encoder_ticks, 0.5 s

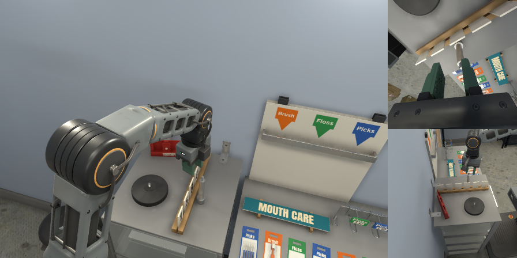R joints 19 13 104 0 64 -85, 458 -141 170, 0 0 -100, 91 -41 0, 31. Torso joints 494. Camera -120 -255 805, 75 15 -64, 22 -97 3
2268,2195,3226,2045,2772,1082,31,494

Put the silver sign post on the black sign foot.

2318,2230,3206,2047,2756,791,42,494
